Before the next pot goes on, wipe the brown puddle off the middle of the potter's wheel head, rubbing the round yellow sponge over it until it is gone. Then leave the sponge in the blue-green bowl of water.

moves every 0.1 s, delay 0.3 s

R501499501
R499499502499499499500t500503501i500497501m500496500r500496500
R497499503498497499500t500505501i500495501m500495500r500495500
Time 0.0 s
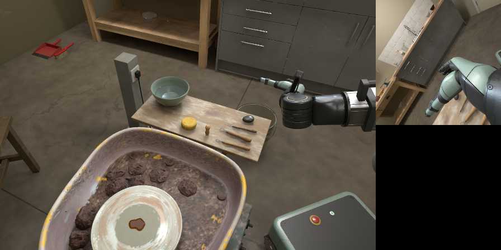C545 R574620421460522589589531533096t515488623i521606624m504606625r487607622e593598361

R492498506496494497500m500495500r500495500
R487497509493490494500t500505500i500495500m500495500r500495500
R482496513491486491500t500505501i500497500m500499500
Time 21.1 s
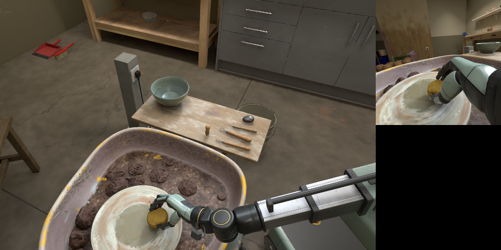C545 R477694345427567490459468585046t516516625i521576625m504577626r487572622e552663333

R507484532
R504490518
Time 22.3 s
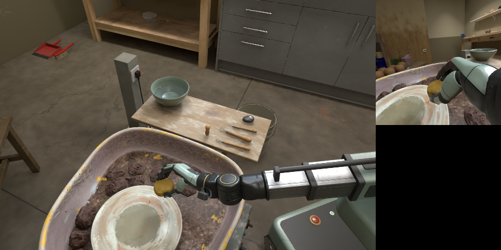C545 R481684363427567490459468585046t516516625i521576625m504577626r487572622e556656346

R498521443
R498523440
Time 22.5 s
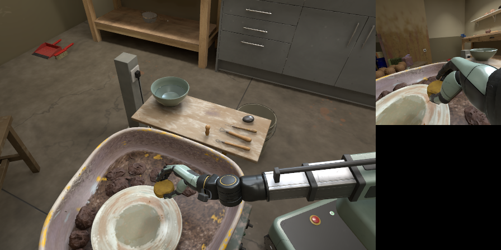C545 R481685360427567490459468585046t516516625i521576625m504577626r487572622e556658343

R498521447
R498518458
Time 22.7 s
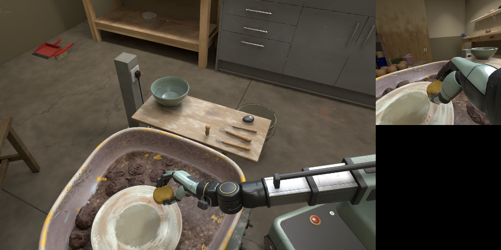C545 R481688353427567490459468585046t516516625i521576625m504577626r487572622e555660336

R499517473
R500517484
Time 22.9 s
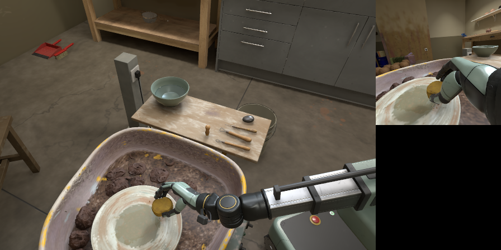C545 R480692344427567491459468586046t516516625i521576625m504577626r487572622e555663329

R500516494
R500513503
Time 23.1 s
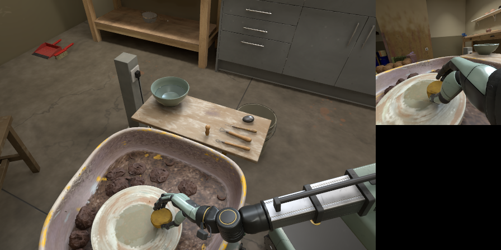C545 R480694338427567491459468585045t516516625i521576625m504577625r487572622e554666324

R500509515
R500505526
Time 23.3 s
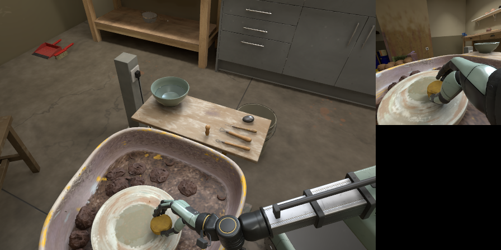C545 R480697335427567491459468585045t516516625i521576625m504577626r487572622e554668323

R499501533
R496500537
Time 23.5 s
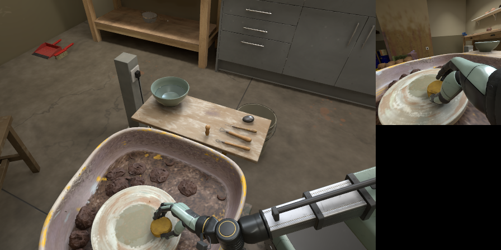C545 R480699335427567490459468585045t516516625i521576625m504577626r487572622e554670324

R493499538
R488499538
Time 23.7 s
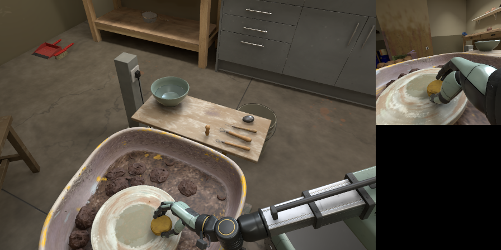C545 R480700339427567490459468585046t516516625i521576625m504577626r487572622e554670328

R483499535
R479499532
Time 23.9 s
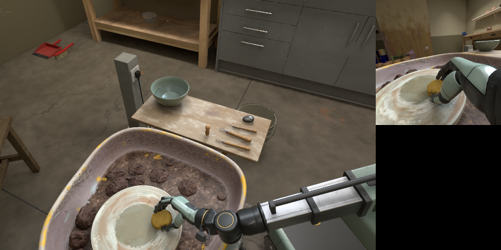C545 R479700344427567490459468585046t516516625i521576625m504577626r487572622e553670332

R474499528
R471499523
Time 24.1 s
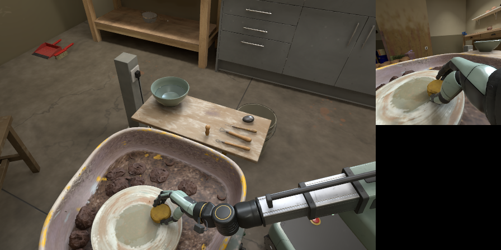C545 R477700350427567490459468585046t516516625i521576625m504577626r487572622e551670337

R467499516
R466499507
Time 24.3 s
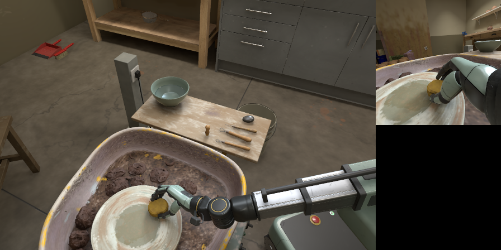C545 R474700355427567490459468585046t516516625i521576625m504577626r487572622e548670340

R467499495
R471497488
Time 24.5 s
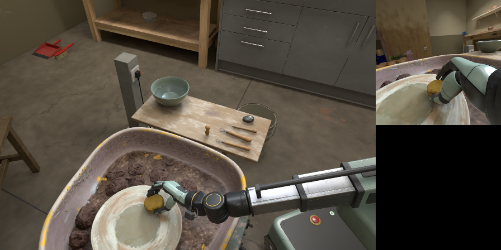C545 R471700357427567490459468585046t516516625i521576625m504577626r487572622e545670342

R479492486
R488485489
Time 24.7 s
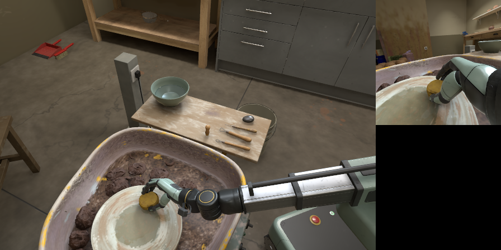C545 R465700359427567490459468585046t516516625i521576625m504577626r487572622e538671343

R500475496
R514470503
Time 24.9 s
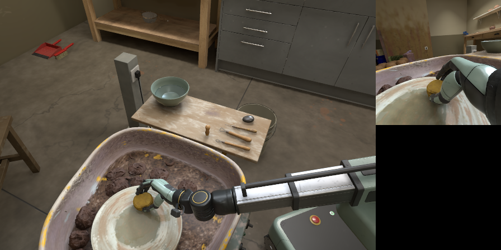C545 R461700358427567490459468585046t516516625i521576625m504577626r487572622e536671342

R532469511
R547471516
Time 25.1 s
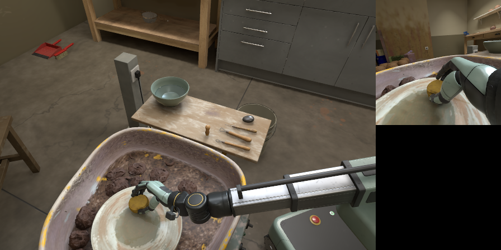C545 R458699356427567490459468585046t516516625i521576625m504577626r487572622e533670340

R556474519
R555477519
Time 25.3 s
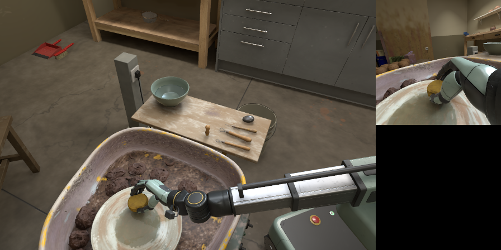C545 R460694356427567490459468585046t516516625i521576625m504577626r487572622e536664340

R544482516
R531488512
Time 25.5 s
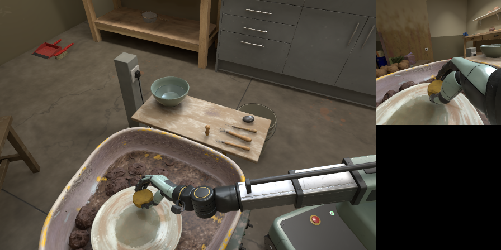C545 R467690358427567490459468585046t516516625i521576625m504577626r487572622e544661343

R517493507
hold
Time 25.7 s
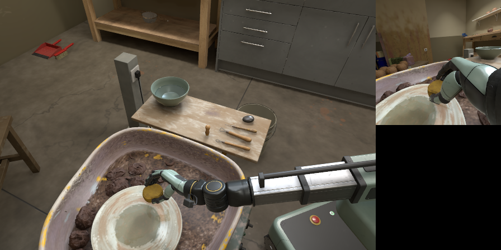C545 R475686361427567490459468585046t516516625i521576625m504577626r487572622e552658345

hold
hold
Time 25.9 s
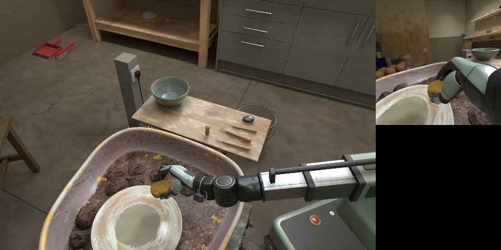C545 R480685362427567490459468585046t516516625i521576625m504577626r487572622e556657346

hold
R501495506500501500500
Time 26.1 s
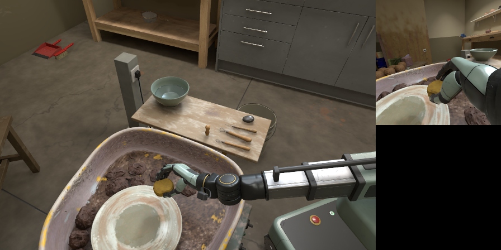C545 R481684363427567490459468585046t516516625i521576625m504577625r487572622e556656346

R501490512500502500500
R501481526499504500500
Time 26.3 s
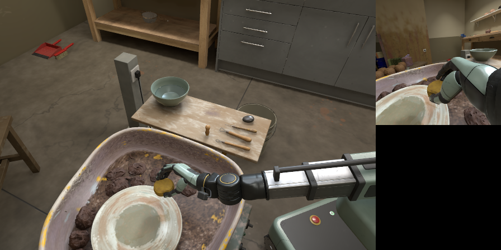C545 R481684363427567490459468585046t516516625i521576625m504577626r487572622e556656346

R500472538499507500500
R500464551498509499500
